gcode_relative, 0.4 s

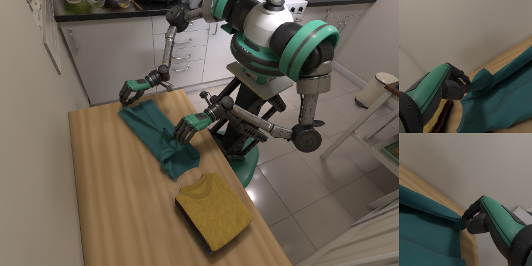R 578 -198 833, 62 4 -78, 78 1 62, 0, tips 12 47 121, 17 59 126, 4 56 126, -12 50 122, -27 51 110. L 489 108 872, 62 3 -79, -79 -3 -62, 0, tips 15 -51 120, 24 -57 126, 4 -48 122, -12 -49 122, -27 -51 109. Base. Camera 749 517 1485, -43 -49 -76, -82 56 11

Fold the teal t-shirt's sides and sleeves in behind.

T1 G91 G1 X5.9 Y0.8 Z9.4 A-0.4 B2.5 C-0.1 S0.0
T2 G91 G1 X14.4 Y-0.4 Z22.5 A0.0 B3.3 C0.0 S0.0
